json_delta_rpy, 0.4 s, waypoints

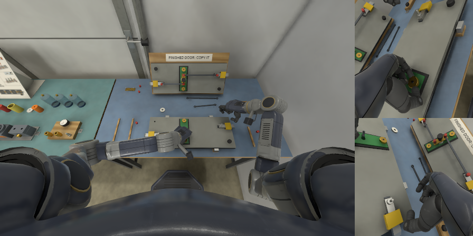R 442 -278 109, 0 0 -100, 71 70 0, 27, tips 16 18 107, 16 76 107, 7 44 74, -10 40 66, -21 39 59. L 324 -39 44, 0 0 -100, -77 64 0, 11, tips 17 -29 106, 18 -65 108, 6 -43 74, -10 -40 66, -21 -39 60. Base. Head 0 60. Camera 100 -1 691, 50 0 -87, 0 -100 0

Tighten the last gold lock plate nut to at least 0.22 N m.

{"right": {"position": {"x": 0.1, "y": -0.3, "z": -0.2}, "rotation": {"roll": -0.1, "pitch": 0.0, "yaw": -0.3}, "grip": 0.28, "thumb": {"thumb_x": -0.9, "thumb_y": -0.3, "thumb_z": -0.8}, "index": {"index_x": -0.4, "index_y": 0.0, "index_z": -0.1}, "middle": {"middle_x": 0.0, "middle_y": 0.0, "middle_z": 0.1}, "ring": {"ring_x": 0.0, "ring_y": 0.0, "ring_z": 0.2}, "little": {"little_x": 0.3, "little_y": 0.0, "little_z": 0.0}}, "left": {"position": {"x": 0.1, "y": -0.5, "z": 0.1}, "rotation": {"roll": 0.1, "pitch": -0.4, "yaw": -4.8}, "grip": 0.00, "thumb": {"thumb_x": 1.1, "thumb_y": -13.7, "thumb_z": -5.6}, "index": {"index_x": 2.8, "index_y": 14.3, "index_z": -7.5}, "middle": {"middle_x": 0.0, "middle_y": 0.0, "middle_z": -3.0}, "ring": {"ring_x": 0.0, "ring_y": 0.0, "ring_z": -3.0}, "little": {"little_x": 1.0, "little_y": 0.0, "little_z": -3.0}}, "base": {"forward": 0.2, "left": 0.2, "turn_left": 0.0}, "head": {"pan": 0.1, "tilt": -0.1}}
